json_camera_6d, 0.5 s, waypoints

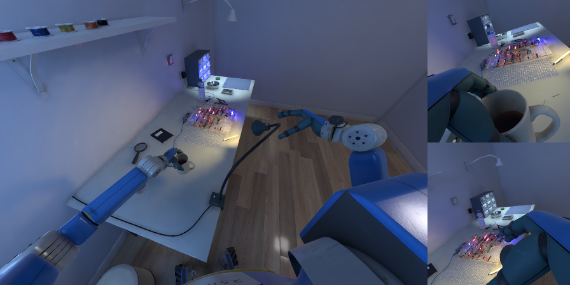R 256 -67 540, -79 19 58, 25 -76 59, 96, tips 15 -12 123, 21 106 124, 4 106 125. L -172 99 759, 38 48 79, 15 81 -57, 74, tips 15 -1 125, 21 -93 127, 4 -87 125. Base. Camera 743, 0 -71 -71
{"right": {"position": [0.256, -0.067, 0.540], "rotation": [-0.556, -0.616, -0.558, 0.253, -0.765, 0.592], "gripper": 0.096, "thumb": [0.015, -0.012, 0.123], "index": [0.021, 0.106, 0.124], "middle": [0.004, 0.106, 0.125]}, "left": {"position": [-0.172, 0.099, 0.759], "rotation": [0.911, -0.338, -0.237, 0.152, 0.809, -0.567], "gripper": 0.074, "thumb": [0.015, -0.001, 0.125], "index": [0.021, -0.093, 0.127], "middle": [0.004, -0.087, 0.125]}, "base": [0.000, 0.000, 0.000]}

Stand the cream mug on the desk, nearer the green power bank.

{"right": {"position": [0.256, -0.067, 0.539], "rotation": [-0.556, -0.615, -0.559, 0.252, -0.766, 0.591], "gripper": 0.096, "thumb": [0.015, -0.012, 0.123], "index": [0.021, 0.106, 0.124], "middle": [0.004, 0.106, 0.125]}, "left": {"position": [-0.166, 0.138, 0.800], "rotation": [0.914, -0.287, -0.288, 0.079, 0.819, -0.568], "gripper": 0.059, "thumb": [0.017, -0.027, 0.124], "index": [0.020, -0.083, 0.128], "middle": [0.004, -0.077, 0.124]}, "base": [0.000, 0.000, 0.000]}
